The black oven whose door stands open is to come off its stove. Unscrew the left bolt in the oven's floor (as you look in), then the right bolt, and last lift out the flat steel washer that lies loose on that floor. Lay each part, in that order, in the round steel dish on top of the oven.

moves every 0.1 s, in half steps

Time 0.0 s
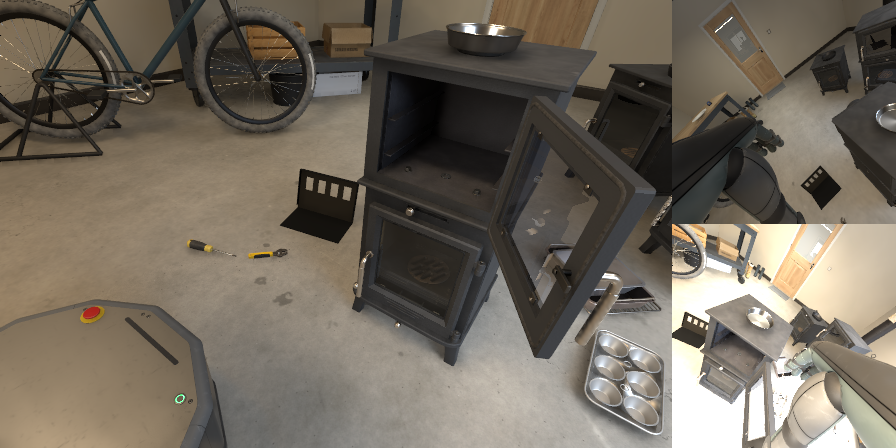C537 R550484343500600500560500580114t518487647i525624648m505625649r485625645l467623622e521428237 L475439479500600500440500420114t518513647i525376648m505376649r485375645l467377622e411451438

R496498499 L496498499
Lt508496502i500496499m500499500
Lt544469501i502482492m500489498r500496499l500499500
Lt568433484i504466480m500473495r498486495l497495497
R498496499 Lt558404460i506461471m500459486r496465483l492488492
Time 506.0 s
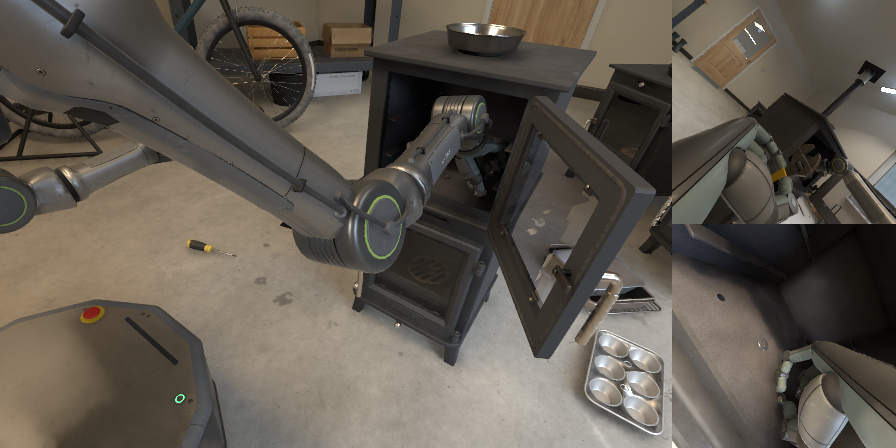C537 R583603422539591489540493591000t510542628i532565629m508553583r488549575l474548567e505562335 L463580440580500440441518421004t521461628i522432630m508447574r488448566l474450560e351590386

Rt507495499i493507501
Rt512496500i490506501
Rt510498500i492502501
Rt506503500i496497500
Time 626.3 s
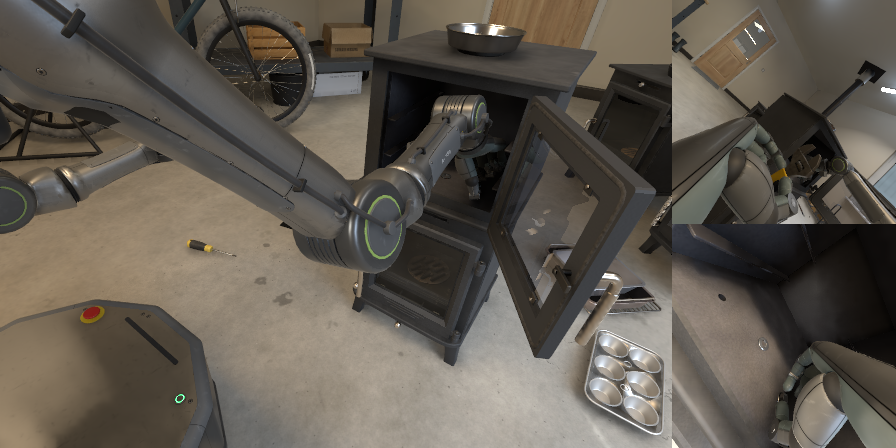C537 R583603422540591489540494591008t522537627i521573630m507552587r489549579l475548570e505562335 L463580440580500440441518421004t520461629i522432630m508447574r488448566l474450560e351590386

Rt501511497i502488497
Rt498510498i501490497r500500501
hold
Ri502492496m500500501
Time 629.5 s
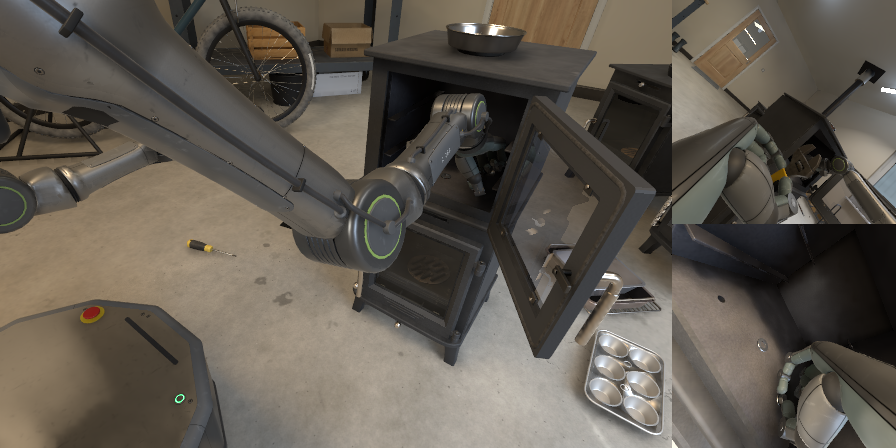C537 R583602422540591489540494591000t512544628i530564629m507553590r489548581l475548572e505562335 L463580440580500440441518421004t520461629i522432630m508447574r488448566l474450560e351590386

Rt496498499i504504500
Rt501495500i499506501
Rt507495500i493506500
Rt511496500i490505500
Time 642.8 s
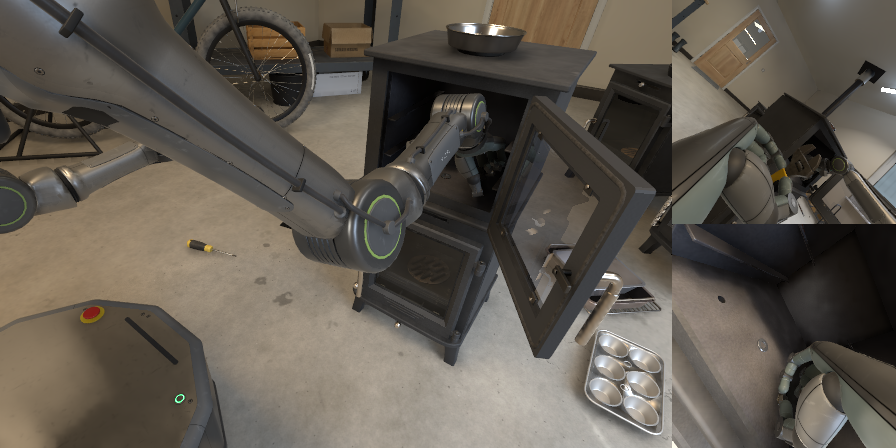C537 R582602423539591489540494591000t515542629i528565629m507553590r489548581l475548572e504562335 L463580440580500440441518421004t520461629i522432630m508447574r488448566l474450560e351590386

Rt496503499i502500500
Rt495501499i503502501
Rt494499499i505504501
Rt497498500i503505501
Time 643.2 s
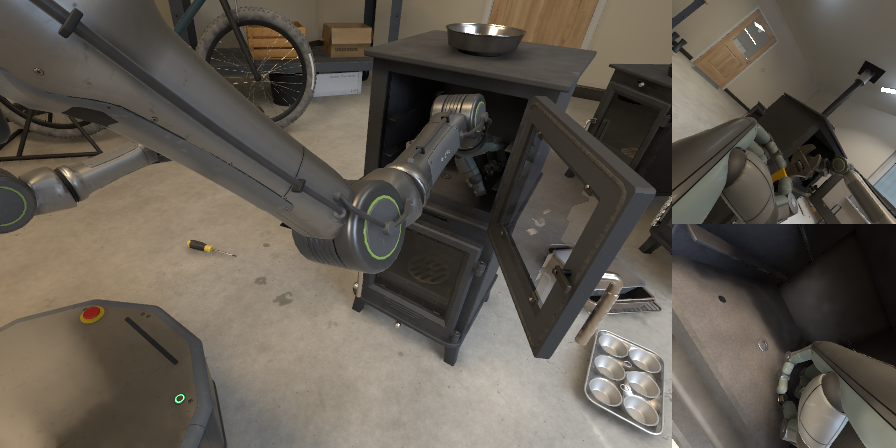C537 R583602422540591489540494591000t510543628i531565629m507553590r489548581l475548572e505562335 L463580439580500440441518421004t520461629i522432630m508447574r488448566l474450560e351590386

Rt503495500i498507501
Rt509495500i492506500
Rt512496499i490504500
Rt509499500i493501500
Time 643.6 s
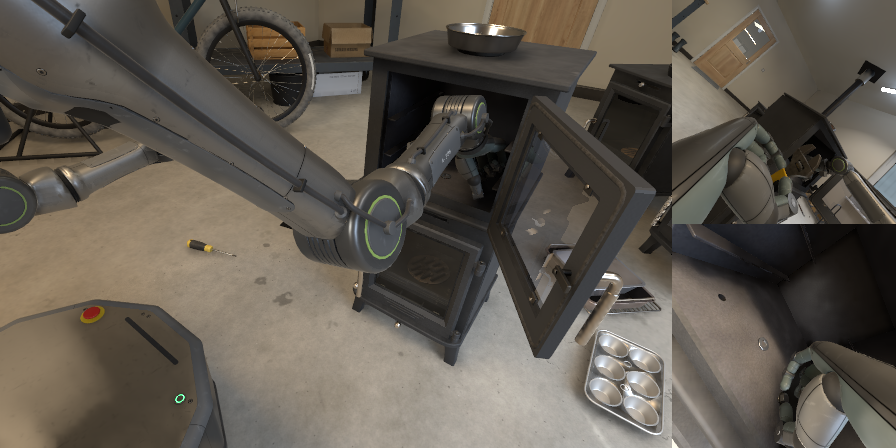C537 R583603422540591489540494591007t517537628i525572630m507553590r489548581l475548572e505562335 L463580440580500440441518421004t520461629i522432630m508447574r488448566l474450560e351590386

Rt505504499i497496499
Rt501509498i500491498
Rt500511497i501489497
Rt499510497i502490497
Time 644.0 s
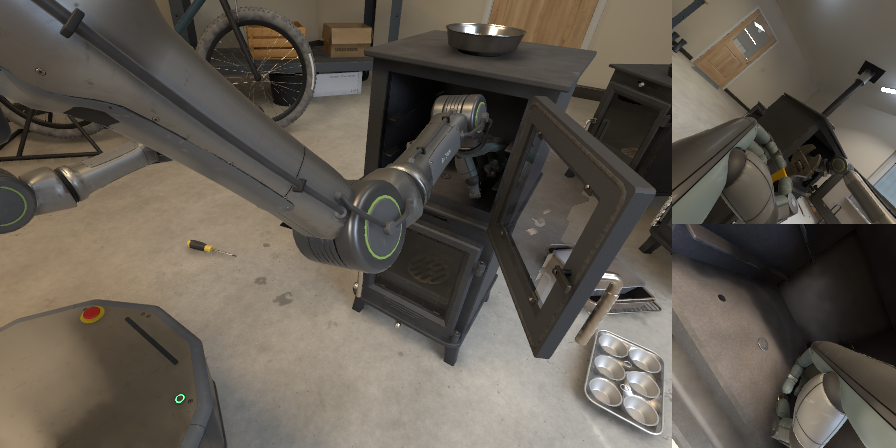C537 R583603422540591489540494591001t521541627i522568629m507553590r489548581l475548572e505562335 L463580439580500440441518421004t520461629i522432630m508447574r488448566l474450560e351590386

Rt499508497
Rt498509497
Rt497509496i502492496
Rt497510496i503492496
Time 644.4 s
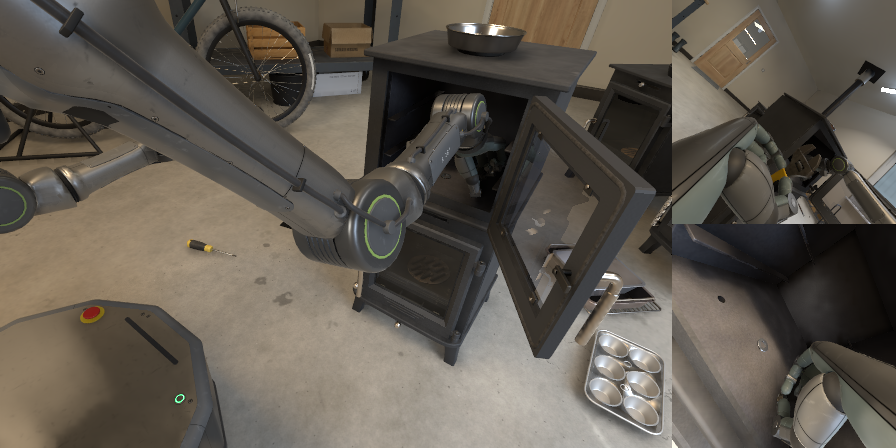C537 R583602423540591489540494591001t520541628i523567630m507553590r489548581l475548572e505562335 L463580439580500440441518421004t520461629i522432630m508447574r488448566l474450560e351590386

Rt497511496i503491496
Rt498511496
Rt498511496i500491496
hold
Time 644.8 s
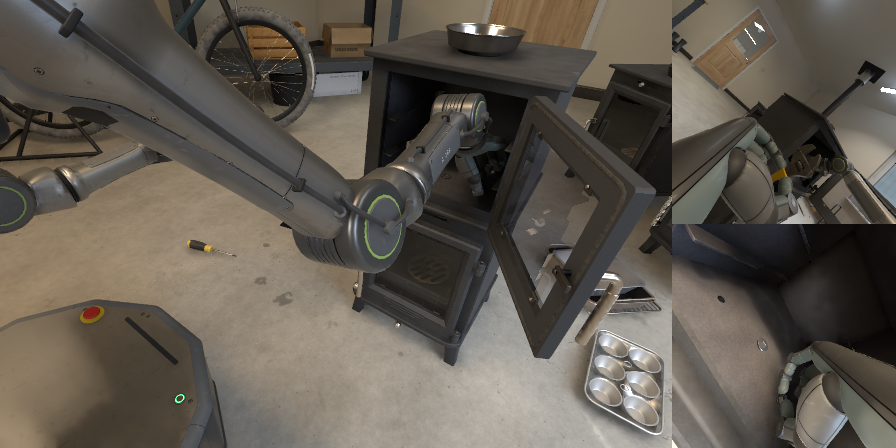C537 R583602422540591489540494591000t515543628i529565629m507553590r489548581l475548572e505562335 L463580439580500440441518421004t520461629i522432630m508447574r488448566l474450560e351590386

Rt496502499i503500500
Rt495499500i504503501
Rt496498500i503505501
Rt500496500i500506501
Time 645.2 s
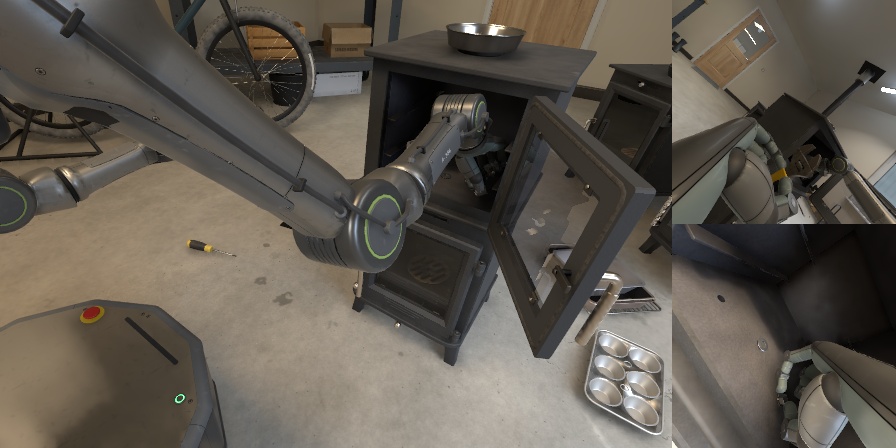C537 R583603423540591489540494591000t509543628i532566629m507553590r489548581l475548572e505562335 L463580440580500440441518421004t520461629i522432630m508447574r488448566l474450560e351590386

Rt507495500i495506501
Rt511496500i490505500
Rt511497500i491503500
Rt506501499i495498499
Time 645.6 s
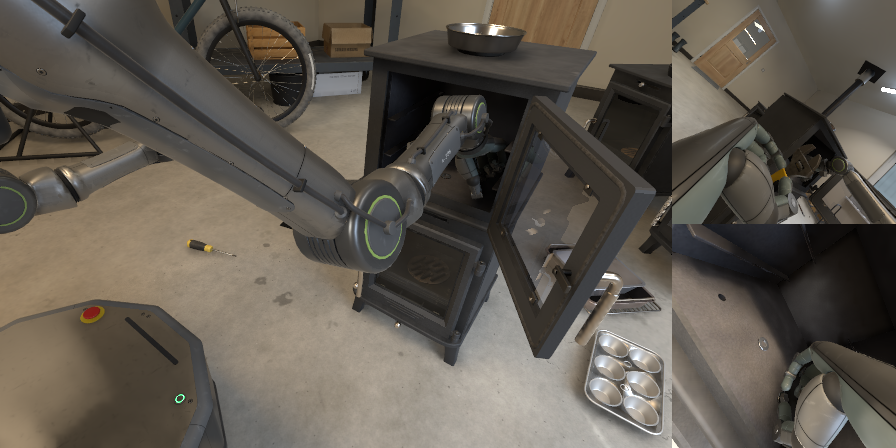C537 R583603422540591489540494591007t520538628i523573630m507553590r489548581l475548572e505562335 L463580440580500440441518421004t520461629i522432630m508447574r488448566l474450560e351590386

Rt502507498i499493498
Rt501511497i501489497
Rt499510497i502490497
Rt499510497
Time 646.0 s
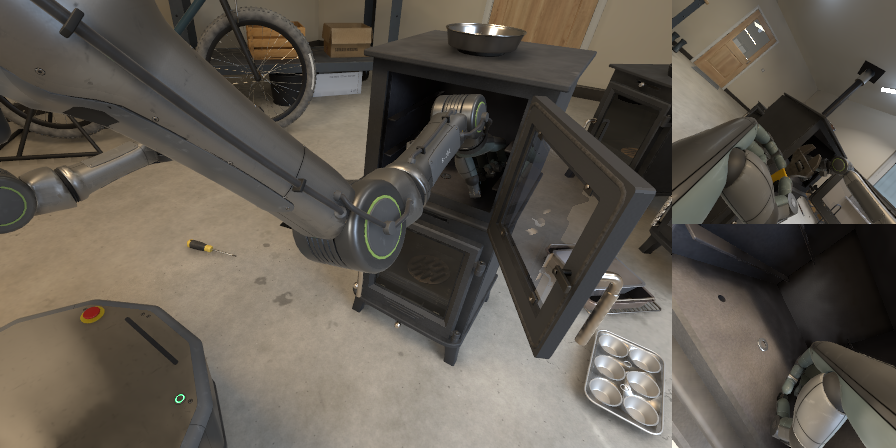C537 R583602422540591489540494591002t522541627i522568630m507553590r489548581l475548572e505562335 L463580439580500440441518421004t520461629i522432630m508447574r488448566l474450560e351590386

Rt498509497
Rt498510496
Rt497510496i502491496
Rt497511496i503491496
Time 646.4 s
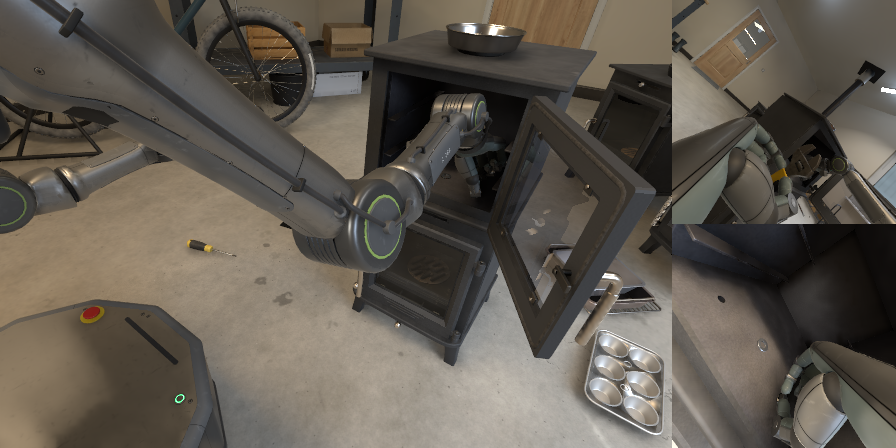C537 R583602422540591489540494591001t520541628i523568630m507553590r489548581l475548572e505562335 L463580439580500440441518421004t520461629i522432630m508447574r488448566l474450560e351590386

Rt497511496i503490496
Rt497512496
Ri500491496
Rt496503499i502499500
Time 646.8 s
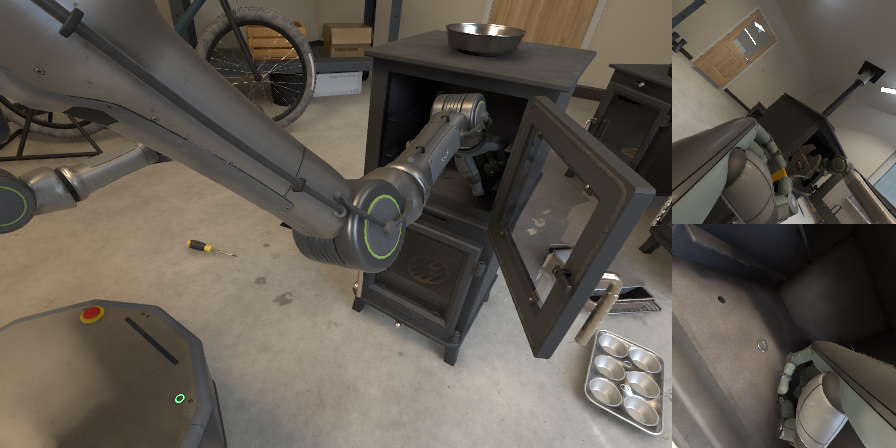C537 R583602423540591489540493591000t514543629i529564629m507553590r489548581l475548572e505562335 L463580440580500440441518421004t520461629i522432630m508447574r488448566l474450560e351590386

Rt496500499i504502500
Rt496498499i504504500
Rt499497500i502505501
Rt504495500i497506501
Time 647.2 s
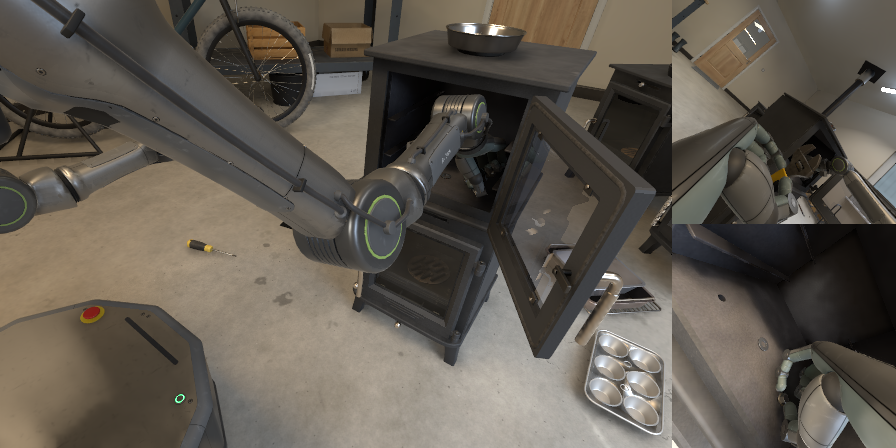C537 R583603422539591489540494591001t509541628i533567629m507553590r489548581l475548572e505562335 L463580440580500440441517421004t520461629i522432630m508447574r488448566l474450560e351590386

Rt509496500i491506501
Rt511497500i489504500
Rt508499500i493500500
Rt504504499i498495499
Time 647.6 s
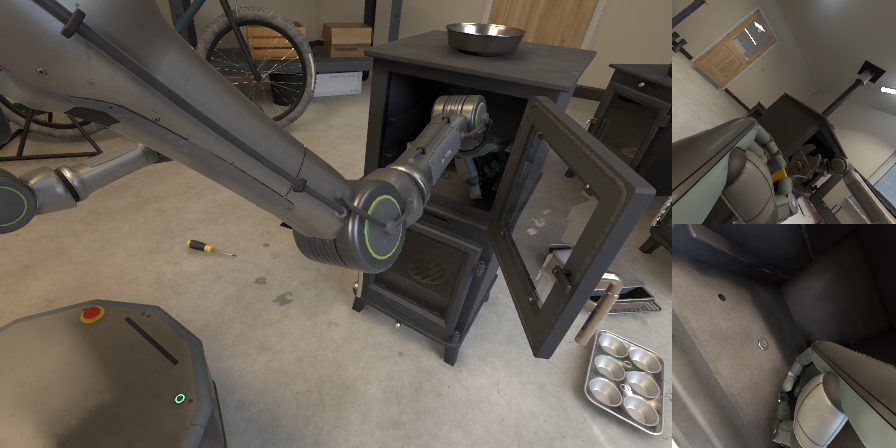C537 R583603422540591489540494591007t521537628i522573630m507553590r489548581l475548572e505562335 L463580440580500440441518421004t520461629i522432630m508447574r488448566l474450560e351590386

Rt501510497i501490497
Rt500511497i501489497
Rt498510497
Rt498511496i502490496
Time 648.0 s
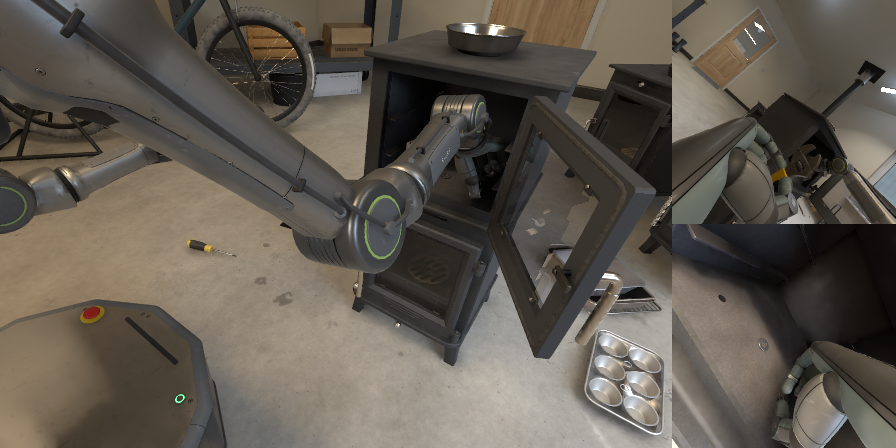C537 R583603422540591489540494591004t521539629i521569631m507553590r489548581l475548572e505562335 L463580439580500440441518421004t520461629i522432630m508447574r488448566l474450560e351590386

Ri503490495
Rt498512495
Rt498512495i503490495
Rt497513495
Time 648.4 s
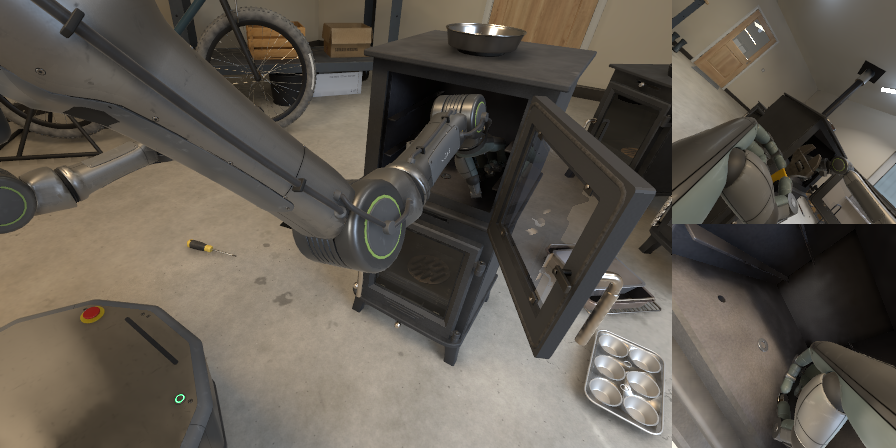C537 R583603423540591489540494591003t518539630i525568630m507553590r489548581l475548572e505562335 L463580440580500440441518421004t520461629i522432630m508447574r488448566l474450560e351590386

Rt498514494i502490496
hold
Ri500491497
Rt501510496i499495499
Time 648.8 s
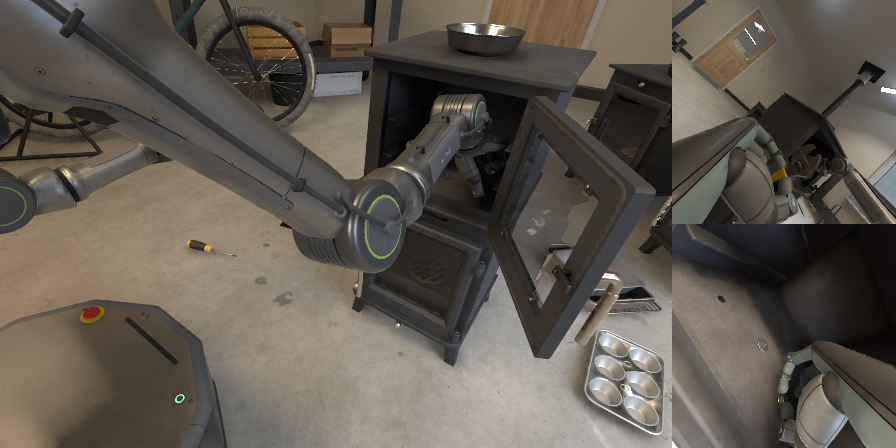C537 R583602423540591489540494591000t513541630i530564628m507553590r489548581l475548572e505562335 L463580440580500440441518421004t520461629i522432630m508447574r488448566l474450560e351590386

Rt498504497i502500500
Rt496501497i504504501
Rt497500497i503505501
Rt502496500i499507502
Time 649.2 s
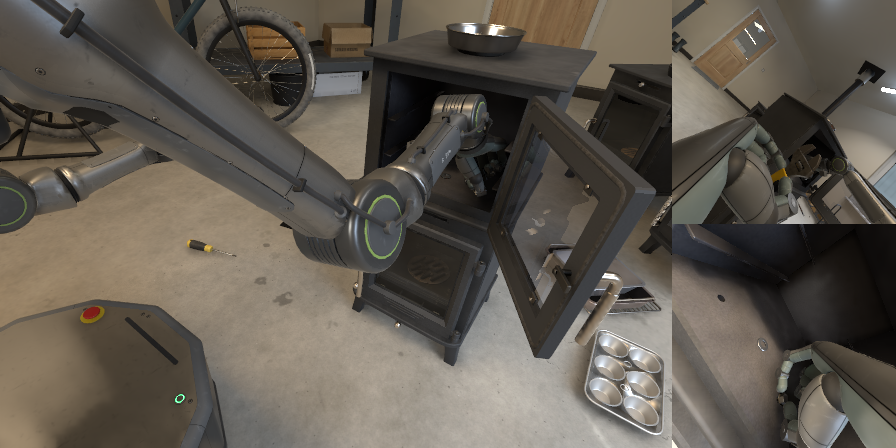C537 R583603422540591489540494591000t510542627i533567629m507553590r489548581l475548572e505562335 L463580439580500440441518421004t520461629i522432630m508447574r488448566l474450560e351590386

Rt507496500i493506501
Rt510496500i491504500
Rt499500500i501500500
Rt501500500i500501500m500500499r500500499
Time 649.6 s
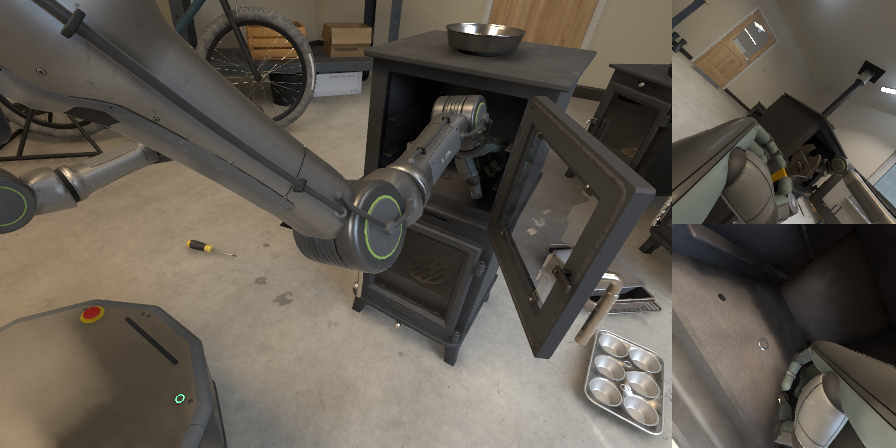C537 R583603422540591489540494591007t517538628i526572630m507553590r489548581l475548572e505562335 L463580439580500440441518421004t520461629i522432630m508447574r488448566l474450560e351590386

Rt504500500i496502500m500499498r500499498l500499499
Rt506499500l500498499
Rl500499499
R500494500501502498500i498500500
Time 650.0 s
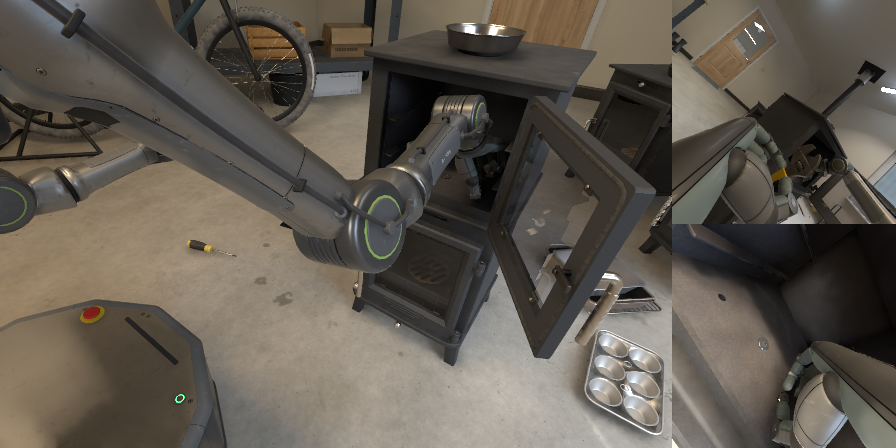C537 R583603422540591489540494591008t521538628i522574630m507552588r489547579l475547571e505562335 L463580440580500440441518421004t520461629i522432630m508447574r488448566l474450560e351590386

Ri499500500
hold
hold
Rt500501500i500499500
Rt500505500i500495500
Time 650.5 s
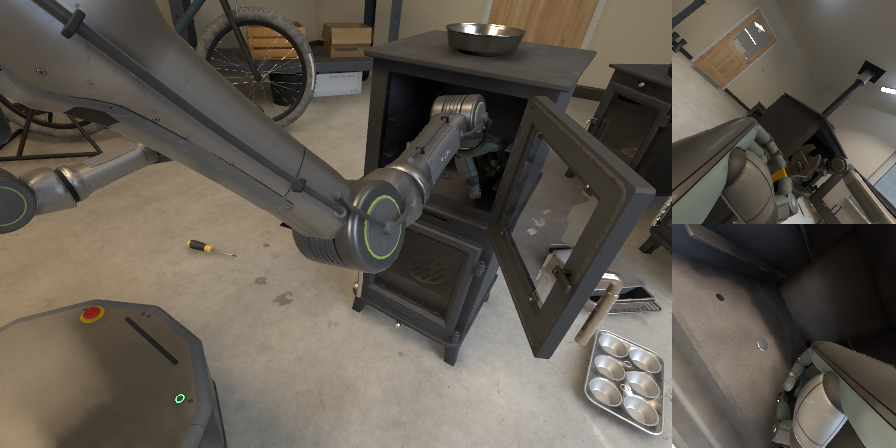C537 R583603422540591489541493591007t521538628i521574630m507552588r489547579l475547571e504562335 L463580440580500440441518421004t520461629i522432630m508447574r488448566l474450560e351590386

hold
Rt500499500i501495500
Ri501495500
Ri501495500
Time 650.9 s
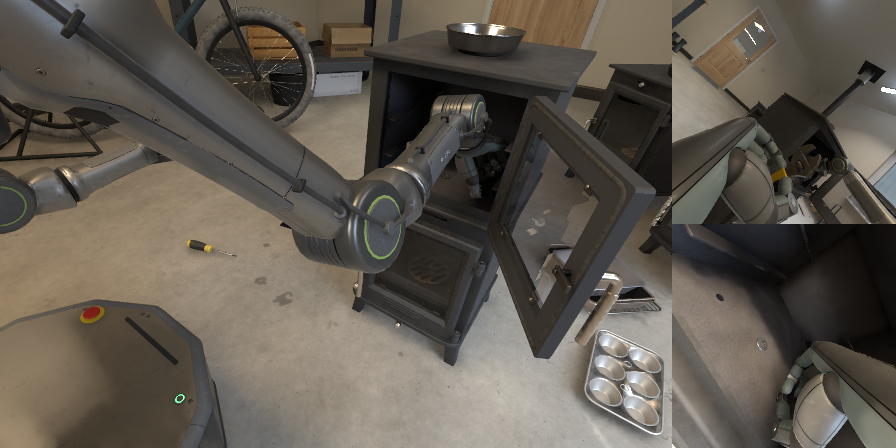C537 R583602423540591489541493591004t521538628i522568630m507551588r489547579l475547571e504562335 L463580440580500440441517421004t520461629i522432630m508447574r488448566l474450560e351590386

Rt500501499i500499499
Rt500505498i500497497m500500498r499501498l500500498
Rm500500496r500500496l500500497
hold
R498498499m500500496r500500496l501501497
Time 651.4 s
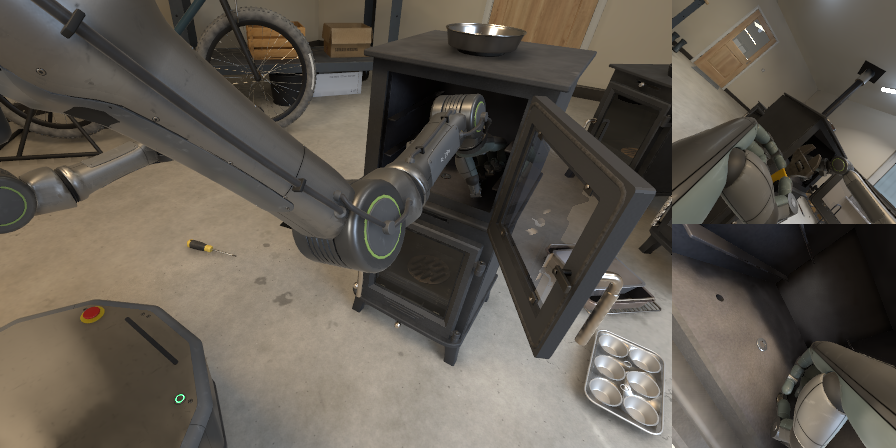C537 R583602423540591489541493591002t520540627i522567629m508552585r489548576l474547568e504562335 L463580440580500440441518421004t520461629i522432630m508447574r488448566l474450560e351590386

Rt501503500m500500497l501501497
Rm500501497
Rr500501498l500500499
R498498499
Rt501504499i501495499m500500499r500501498l500500499
Ri501495498m500500498r500501498l500501498
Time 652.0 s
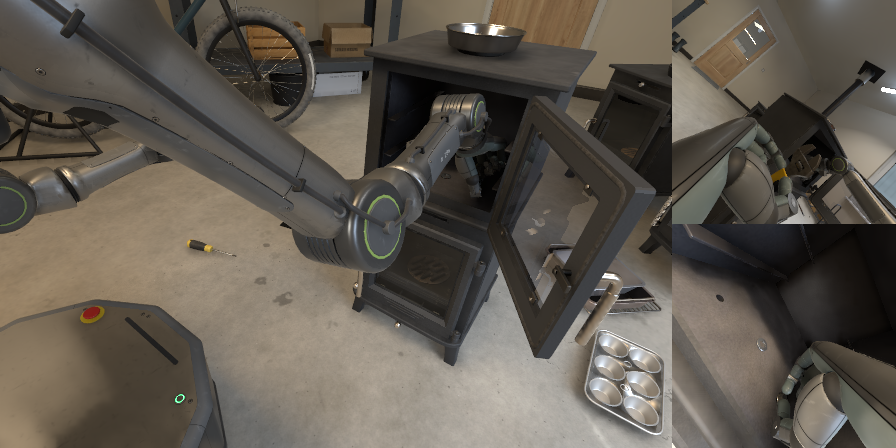C537 R583602423540591489541493591002t521540627i522567630m508553580r488549571l474548565e504562335 L463580439580500440441518421004t520461629i522432630m508447574r488448566l474450560e351590386

Rt501505498i501494498m500500497r500501498l500501498
hold
Ri501495498r499501498l500500499
hold
hold
Rt500503499i500496498l501500500
Rm500500501r500500501l501500501
hold
Rm500500502r500499502l501499502
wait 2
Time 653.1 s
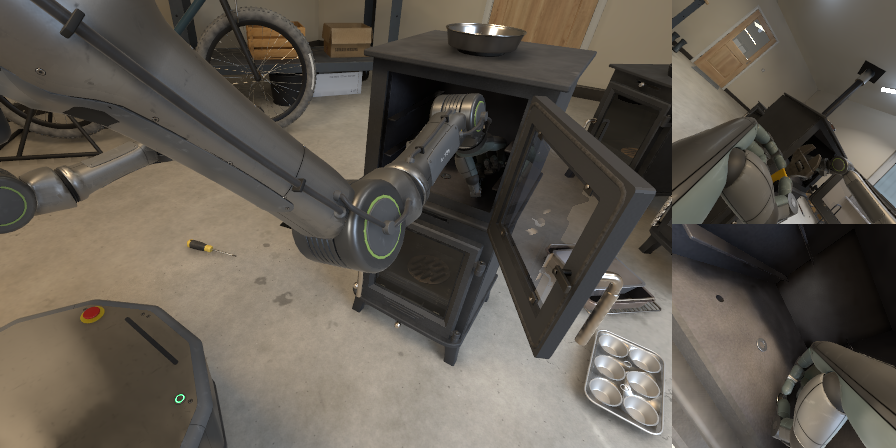C537 R583602423540591489541493591002t521540627i522567630m508552580r488549571l475548565e504562335 L463580440580500440441518421004t520461629i522432630m508447574r488448566l474450560e351590386

Rt501504498m500500501r500500501l500500501
Rt500498500i500504500m500500502r500500502
Rt500497500i500505500m500500503r500500502l500500502
Rm500500503r500500503l501500502
Rt501498500m500500503l501500502
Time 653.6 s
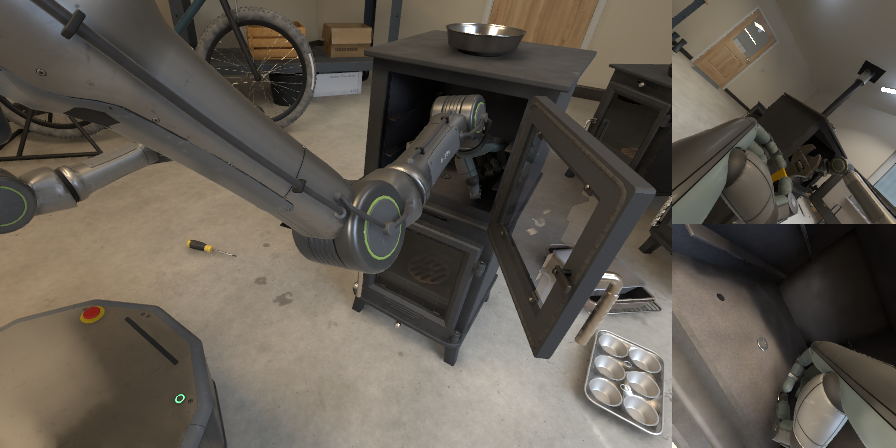C537 R583603422540591489541493591006t521538627i522572630m508552583r488549574l474548567e504562335 L463580440580500440441517421004t520461629i522432630m508447574r488448566l474450560e351590386

Rr500500502l501500502 Lt505476486i506523483
Ri499499500m500500502r500500502l500500502
Rt501502499i500496499m500500502
Rt501507498i501491498l500500501
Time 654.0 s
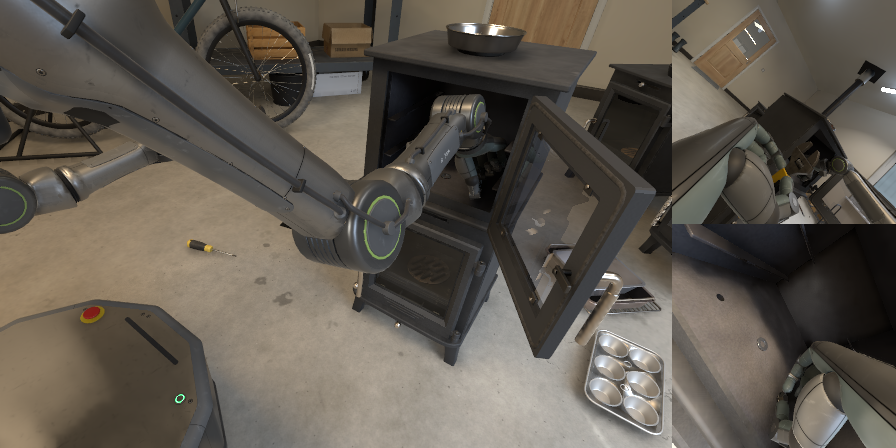C537 R583603422540591489541493591005t522538627i522570629m508552585r488549576l474548569e504562335 L463580440580500440441518421004t522462629i522433630m508447574r488448566l474450560e351590386

Rt501511497i502489497r500500501
Rt499509498i502491497m500501501l501500501
Rt498509497
Rt497509497r500500501
Rt497509496i502491495m500500501
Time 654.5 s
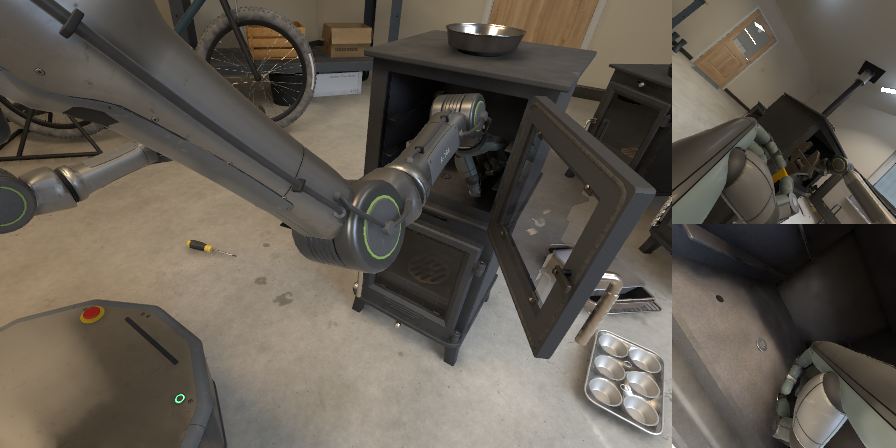C537 R583602423540591489541493591001t521541628i523567630m508553587r488549577l475548570e504562335 L463580439580500440441518421004t522462629i522433630m508447574r488448566l474450560e351590386

Rt496510496
Ri502491495
Rt497511496i502491496
Rt497511496i502490496
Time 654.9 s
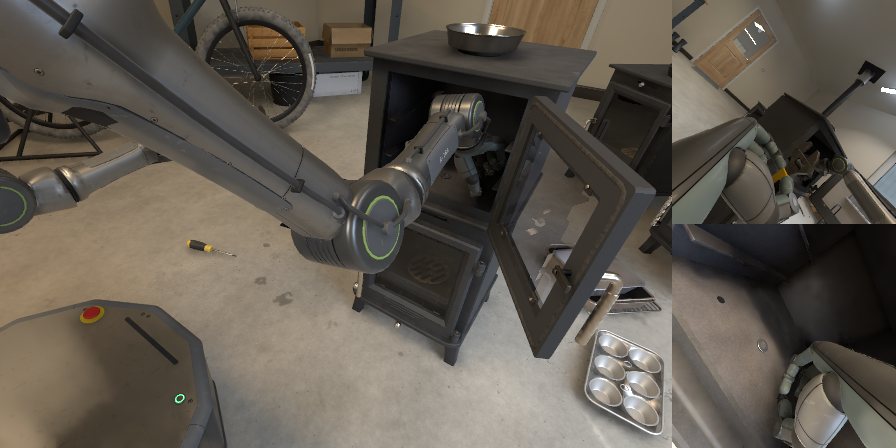C537 R582602423540591489541493591000t517541627i526566630m508553587r488549578l475548570e504562335 L463580439580500440441518421004t522462629i522433630m508447574r488448566l474450560e351590386

Rt498511497
Rt496502500i502499500
Rt495499499i503503500l500500501
Rt495498499i503504500
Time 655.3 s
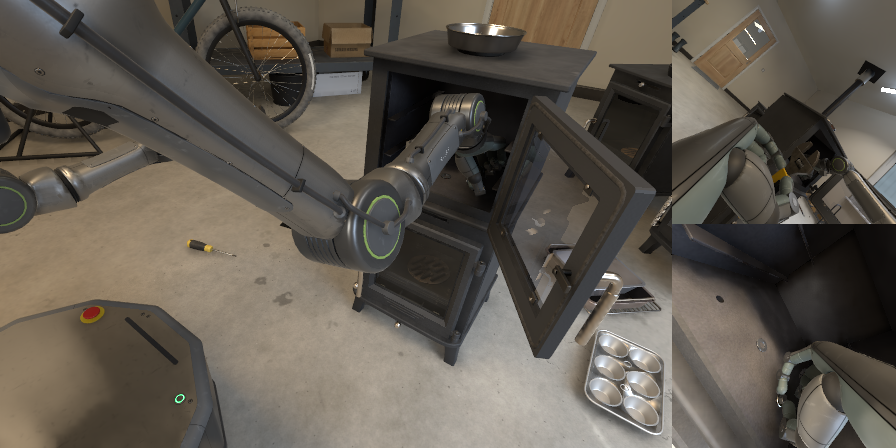C537 R583602423540591489541493591000t511543628i530563629m508553587r488549578l475548570e504562335 L463580440580500440441518421004t522462629i522433630m508447574r488448566l474450560e351590386

Rt499496500i501506501
Rt506496500i496506501
Rt511496500i491505500
Rt511497500i491503500 Lt502476486
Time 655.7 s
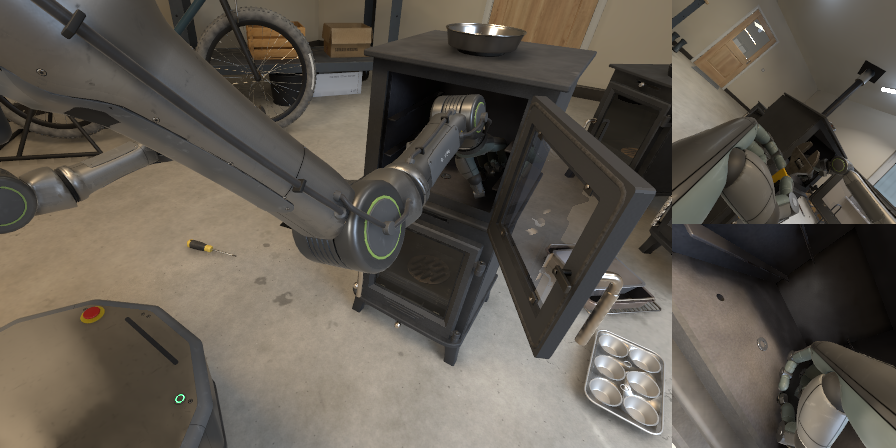C537 R583603422540591489541493591006t515538627i527571630m508553587r488549578l475548571e504562335 L463580440580500440441518421004t522462629i522433630m508447574r488448566l474450560e351590386

Rt506500500i494499500
Rt503505499i499494499
Rt501510497i501489497
Rt499510497i501489496
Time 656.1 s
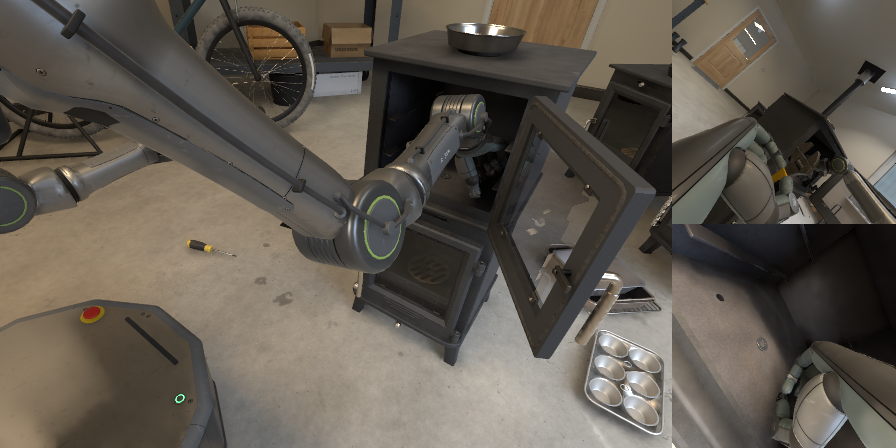C537 R583602422540591489541493591002t522540627i522568629m508553587r488549578l475548571e504562335 L463580439580500440441518421004t522462629i522433630m508447574r488448566l474450560e351590386

hold
Rt499509497i502491496
Rt498509497
Rt497510496i503491495
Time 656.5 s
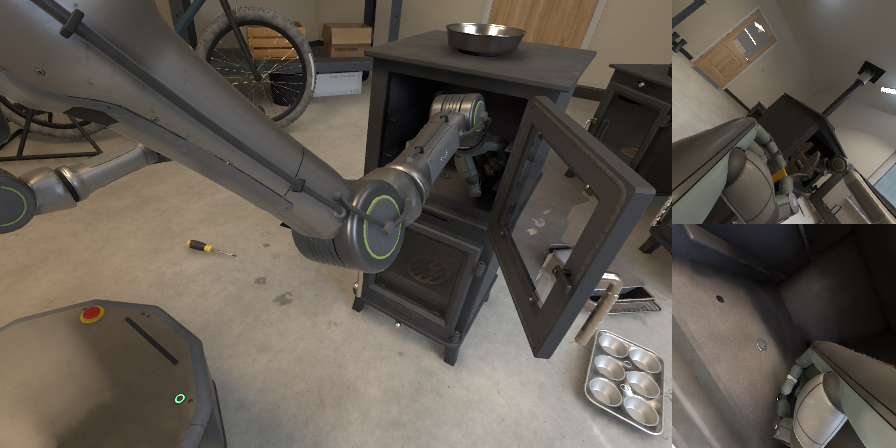C537 R583602423540591489541493591002t520540628i522567630m508553587r488549578l475548571e504562335 L463580439580500440441518421004t522462629i522433630m508447574r488448566l474450560e351590386

Rt496510496
Rt497511496i503490496
Rt498512496
Rt499512496i501490496
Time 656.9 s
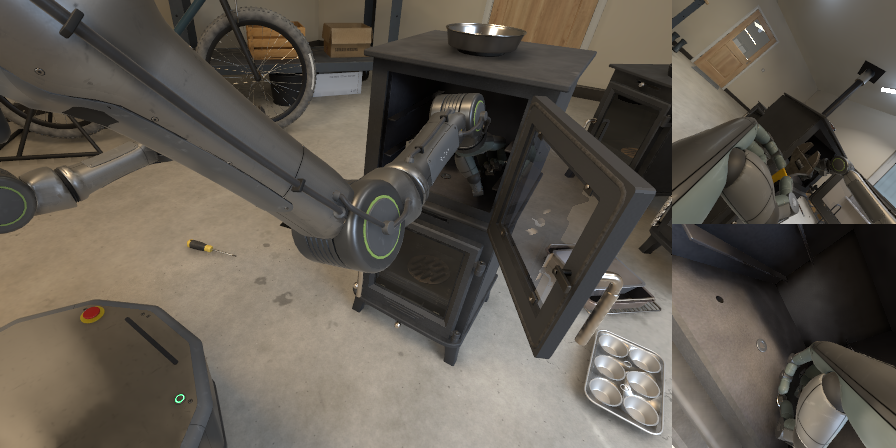C537 R583602423540591489541493591000t515542628i528565630m508553587r488549578l475548571e504562335 L463580439580500440441518421004t522462629i522433630m508447574r488448566l474450560e351590386

Rt496503499i502498500
Rt496500499i504501500
Rt495498499i504503500
Rt498497499i503504500
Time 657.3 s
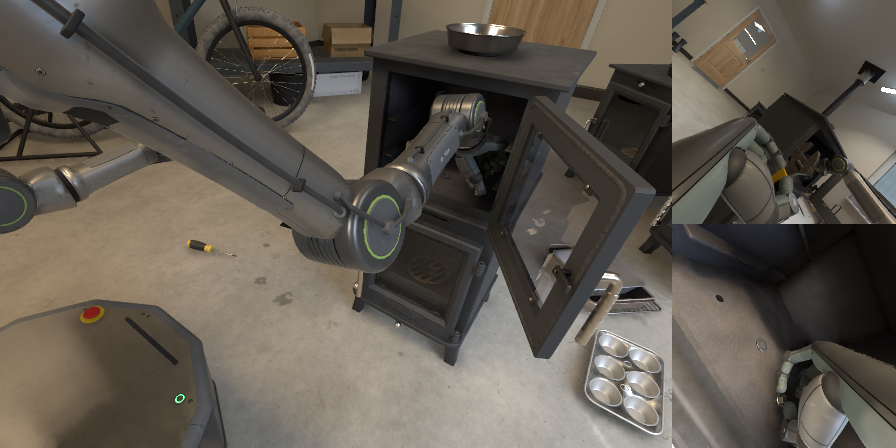C537 R583602423540591489541493591000t509542628i532565629m508553587r488549578l475548571e504562335 L463580440580500440441518421004t522462629i522433630m508447574r488448566l474450560e351590386

Rt503496500i498506501
Rt509496500i492505501
Rt511497500i489504500
Rt508499500i492501500
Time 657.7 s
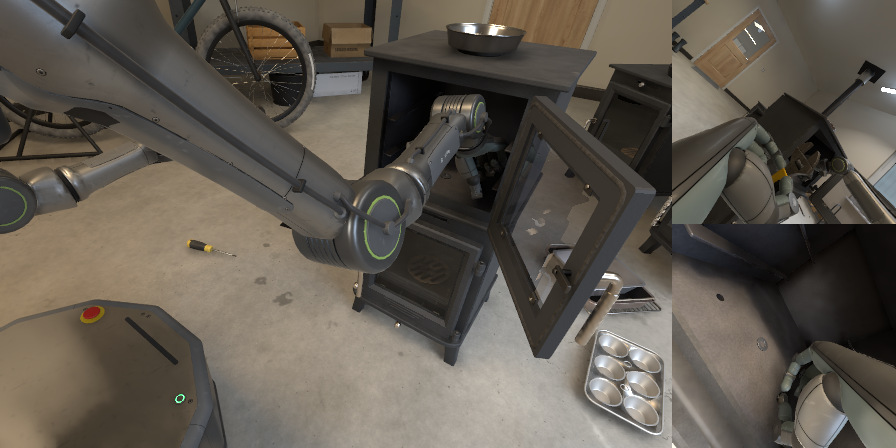C537 R583603422540591489541493591007t519537627i523572630m508553587r488549578l475548571e504562335 L463580439580500440441518421004t522462629i522433630m508447574r488448566l474450560e351590386

Rt504503499i497496499
Rt502508498i501491498
Rt501511497i502489497
Rt499509497i502490496
